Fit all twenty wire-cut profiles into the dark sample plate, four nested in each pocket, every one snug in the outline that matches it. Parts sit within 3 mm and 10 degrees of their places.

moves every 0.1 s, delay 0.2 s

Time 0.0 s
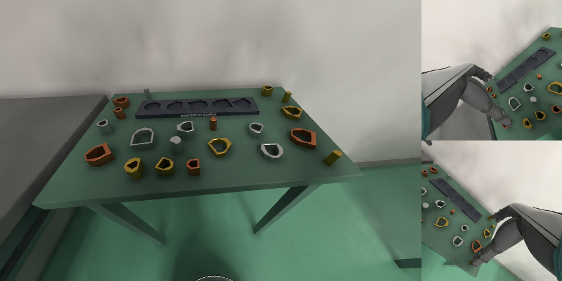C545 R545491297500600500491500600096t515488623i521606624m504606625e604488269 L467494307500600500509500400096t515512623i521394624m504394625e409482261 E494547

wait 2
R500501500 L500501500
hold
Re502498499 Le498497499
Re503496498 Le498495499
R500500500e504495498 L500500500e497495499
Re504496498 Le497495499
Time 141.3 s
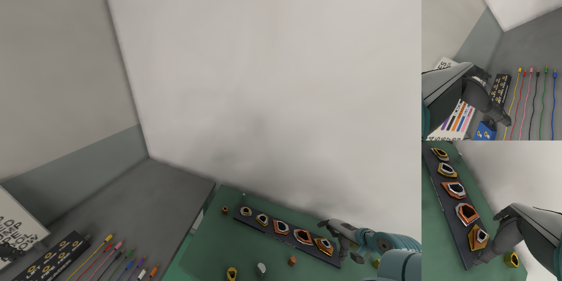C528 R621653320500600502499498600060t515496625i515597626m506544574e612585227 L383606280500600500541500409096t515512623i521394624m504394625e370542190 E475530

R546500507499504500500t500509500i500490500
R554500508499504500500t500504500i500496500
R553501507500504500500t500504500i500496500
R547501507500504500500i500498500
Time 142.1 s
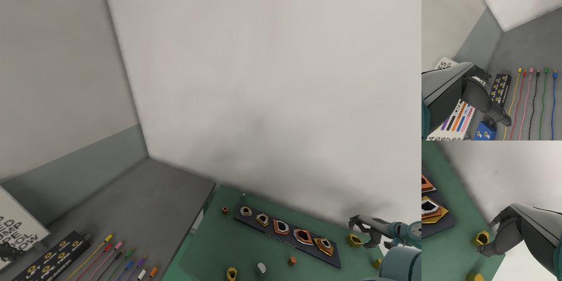C528 R653653324499600500507500600037t515511625i515581626m506544574e617583242 L383606280500600500541500409096t515512623i521394624m504394625e370542190 E475530

R503501501t500503500i500496500
Rt500499500i500502500
hold
Rt500499500
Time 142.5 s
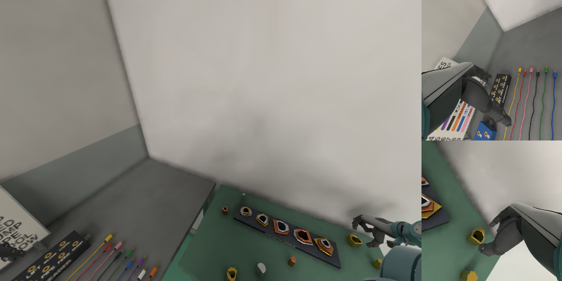C528 R656654324500600500508500600033t515513624i515578626m506544574e618583245 L383606280500600500541500409096t515512623i521394624m504394625e370542190 E475530

hold
R498504500t500505500i500495500
R493511500
R492516500t500505500i500495500
R495517501t500504500i500494500
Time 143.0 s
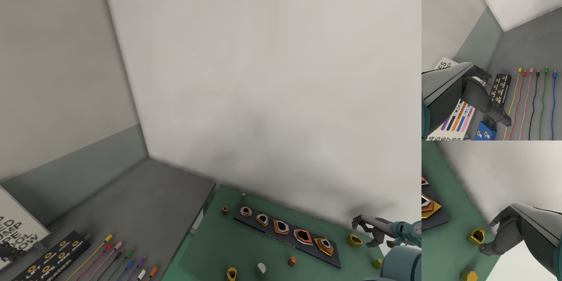C528 R656654324500600500508500600033t515513625i515580626m506544574e618583245 L383606280500600500541500409096t515512623i521394624m504394625e370542190 E475530

R498513501t500504500i500494500
R499506500t500504500i500494500
Rt500504500i500494500
Rt500505500i500498500
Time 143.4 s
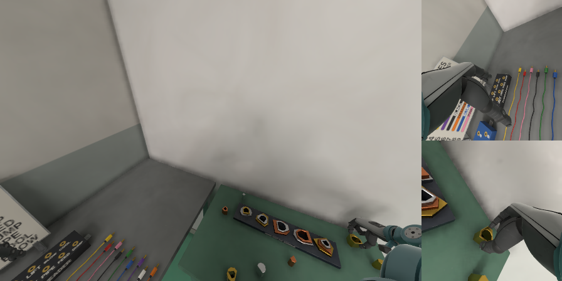C528 R654661324500600500508500600023t515520625i515572626m506544574e615587247 L383606280500600500541500409096t515512623i521394624m504394625e370542190 E475530

Rt500503499i500495499
Rt501509498i501489497m500500498
Rt501514497i502483496m500500497
Rt501516496i502483495m500500497
R500500500t501517496m500500497
Rm500500497
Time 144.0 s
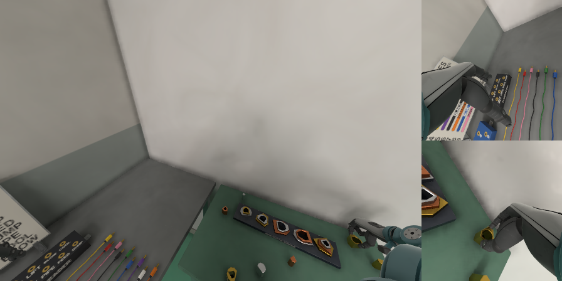C528 R654661324500600500508500600019t515522624i515568625m506544571e615587247 L383606280500600500541500409096t515512623i521394624m504394625e370542190 E475530

Rm500500497
R500499500m500500497
R500495500
R498489500500498500500m500500497
R491480501500494500500
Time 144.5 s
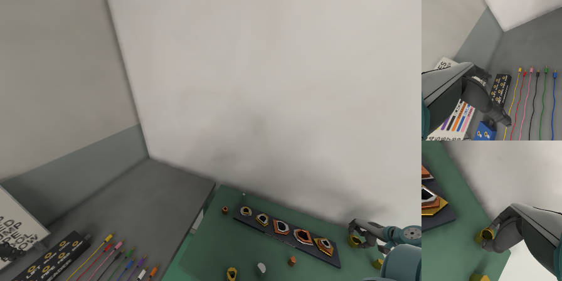C528 R654661324500600500508500600019t515522624i515568625m506544567e616587246 L383606280500600500541500409096t515512623i521394624m504394625e370542190 E475530

R483474502501488500500m500500497
R472476502501479500500
R462483502500471500500
R455490503500466500500i503484496m500501499
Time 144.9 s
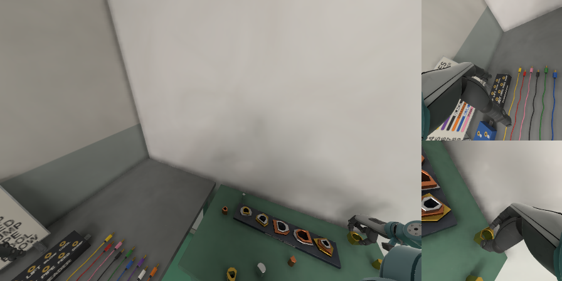C528 R649653325500600500496500600019t515522624i515568625m506544564e617583242 L383606280500600500541500409096t515512623i521394624m504394625e370542190 E475530

R453495504500464501500
R452498504500464501500
R453499503500464500500
R453500503500464500500e504497520
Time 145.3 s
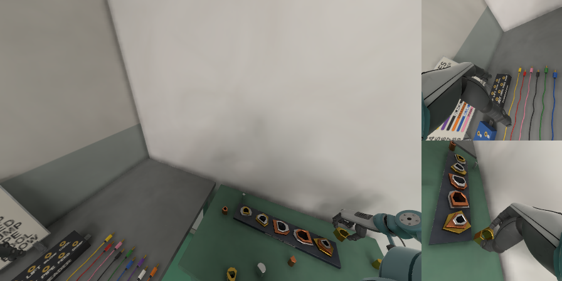C528 R630649326500600501449500586020t515522624i515569625m506545563e618583245 L383606280500600500541500409096t515512623i521394624m504394625e370542190 E475530

R453500503499465500500
R458500503499469500500
R464500503500473501500
R474500502500480501500
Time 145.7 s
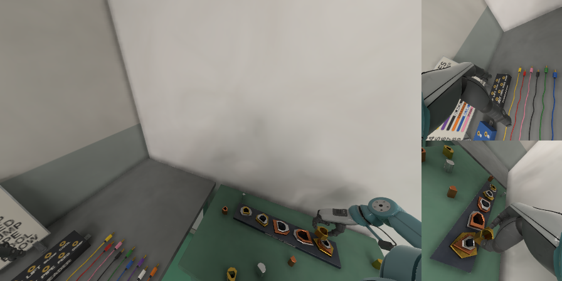C528 R613649327501600501417500555020t515522624i516569625m506545563e619582251 L383606280500600500541500409096t515512623i521394624m504394625e370542190 E475530

R482500502500486500500
R490501501500492500500
R495501500500496500500
R498501500
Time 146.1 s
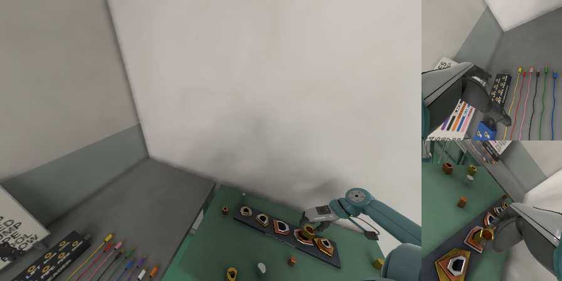C528 R601649328501600501404500527020t515522624i516569625m506545563e619582258 L383606280500600500541500409096t515512623i521394624m504394625e370542190 E475530

R499500500
hold
hold
hold
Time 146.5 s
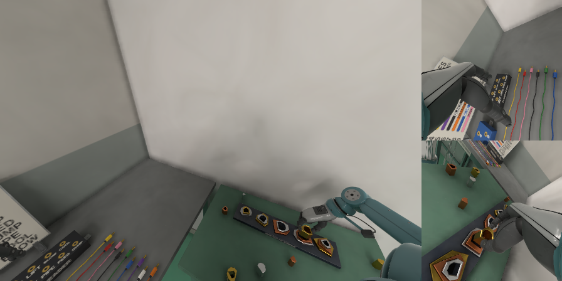C528 R600650329501600501403500523020t515522624i516569625m506545563e619582259 L383606280500600500541500409096t515512623i521394624m504394625e370542190 E475530

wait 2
R500503500500500501500
R500507500
R500507500
R501505501
R500503501
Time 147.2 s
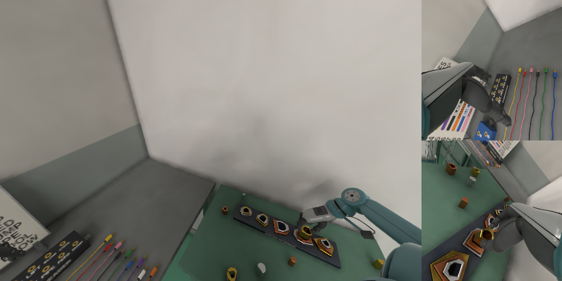C528 R600651329500600501403499524020t515522624i516569625m506545563e618583259 L383606280500600500541500409096t515512623i521394624m504394625e370542190 E475530

R499501500
R499500499500501500500
R500501499500502500500
R501501499
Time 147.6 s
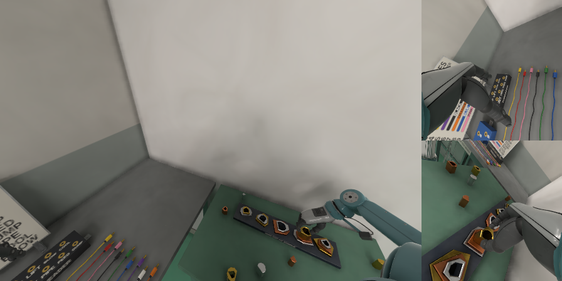C528 R600653329500600501403499524020t515522624i516569625m506545563e618584259 L383606280500600500541500409096t515512623i521394624m504394625e370542190 E475530

R501501500500499500500
R501501501500498500500
R500501501500498500500
hold
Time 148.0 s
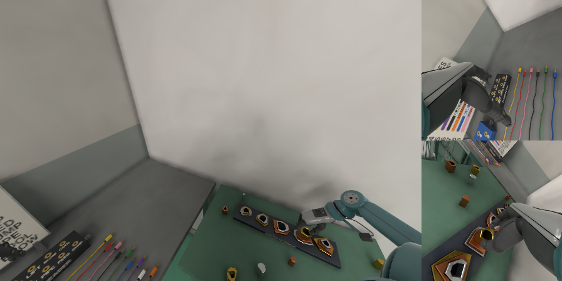C528 R600653329499600501403499524020t515522624i516569625m506545563e617584260 L383606280500600500541500409096t515512623i521394624m504394625e370542190 E475530

R500500499500501500500
hold
hold
hold
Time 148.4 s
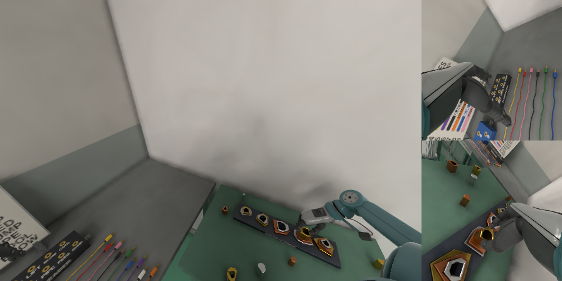C528 R600654329499600501403499524020t515522624i516569625m506545563e617584260 L383606280500600500541500409096t515512623i521394624m504394625e370542190 E475530

R500503500
R500507500t503516497
R500509500
R500508500
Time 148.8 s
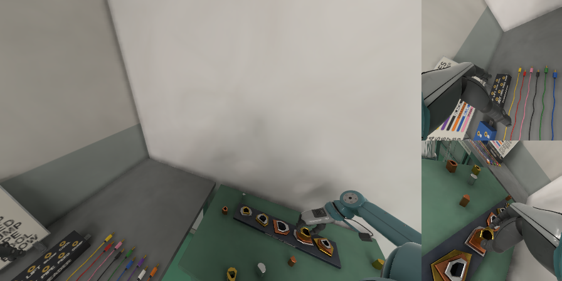C528 R600654329499600501403499524020t515522624i516569625m506545563e617584260 L383606280500600500541500409096t515512623i521394624m504394625e370542190 E475530

R500506499
R500504499
hold
hold
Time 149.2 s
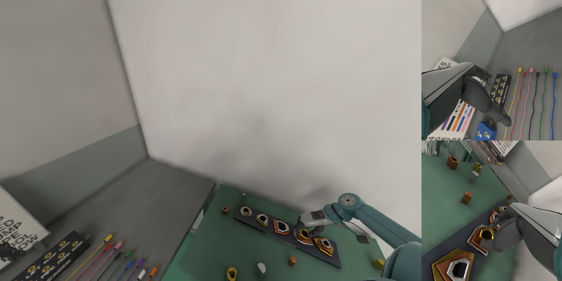C528 R600658328499600501403499524020t516522624i516569625m506545563e616586260 L383606280500600500541500409096t515512623i521394624m504394625e370542189 E475530

Rt501512497i501488497
Rt500504499i500496499
R500499500t500499500i500501500
Rt500499500
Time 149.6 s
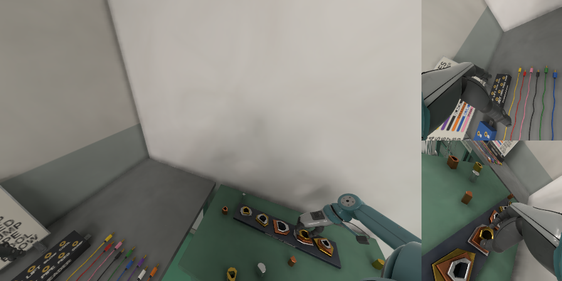C528 R600658328500600501403499524020t516522624i515569625m506545563e616586261 L383606280500600500541500409096t515512623i521394624m504394625e370542190 E475530

Rt500498500i500501500
R500500500t500498500i500502500
Rt500495500i500506500m500500502
Rt500495500i500507500m500499506
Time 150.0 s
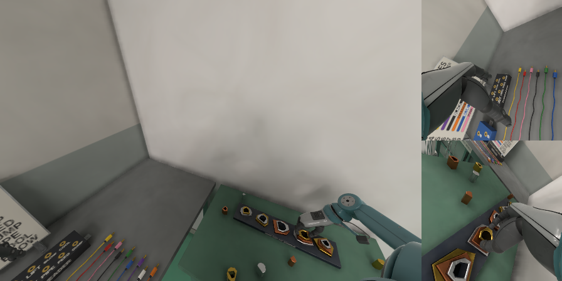C528 R600658329499600501403499524023t515520624i515571626m506545563e616586261 L383606280500600500541500409096t515512623i521394624m504394625e370542190 E475530

Rm500498507
Rm500499507
R500497500t500505500i500496500m500500506
R499492499t501511499i501490499m500501502
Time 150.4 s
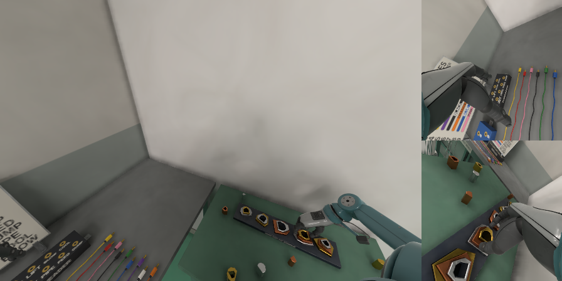C528 R600658328499600501403499524030t515515624i515578626m506543569e616586261 L383606280500600500541500409096t515512623i521394624m504394625e370542190 E475530

R495485496500497500500t500503500i500498500m500500502
R489480490500492500500
R480481482500485500500m500500502e508487493
R471487474500478500500
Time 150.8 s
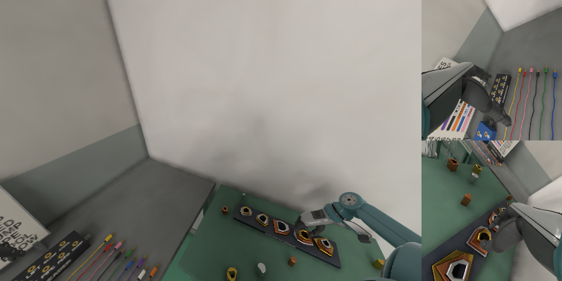C528 R598653327499600501402499521022t516521624i516573625m506543573e618583258 L383606280500600500541500409096t515512623i521394624m504394625e370542190 E475530

R465493468500473500500
R462497465499470500500
R461499465499470500500
R460500465499470500500
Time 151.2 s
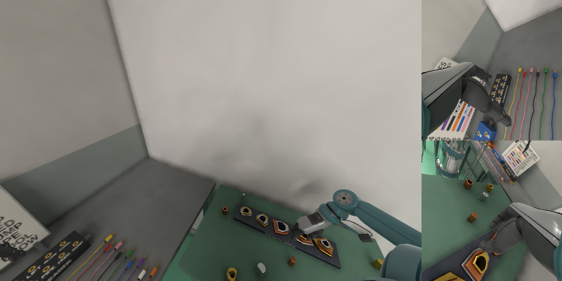C528 R586649316500600501401500488025t515519624i515575626m506543574e620580256 L383606280500600500541500409096t515512623i521394624m504394625e370542190 E475530

R460500465499470500500
R460500465500470500500
R461501465500470501500
R461501465499470501500
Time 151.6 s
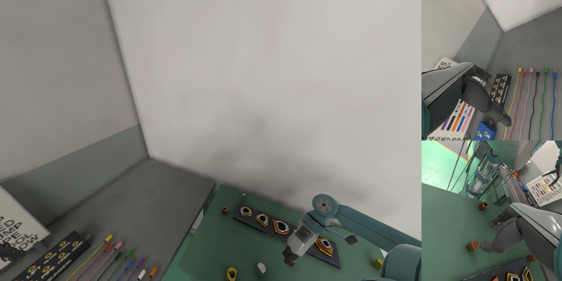C528 R571649304500600501413501452025t515519624i515575626m506543574e620580259 L383606280500600500541500409096t515512623i521394624m504394625e370542190 E475530

R463503467499472500500
R467505471499475500500
R474508478499481500500
R483509485499487500500
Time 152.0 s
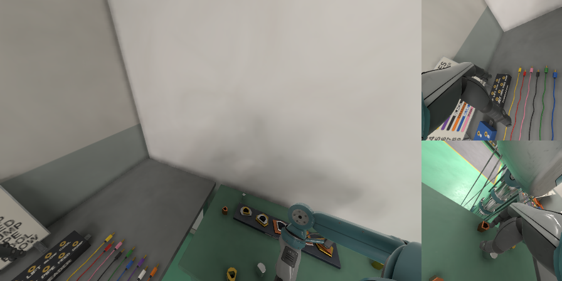C528 R555650289500600501441501419025t515519624i515575626m506543574e617583267 L383606280500600500541500409096t515512623i521394624m504394625e370542190 E475530

R490509491500493501500
R495507496500497501500
R499505498
hold
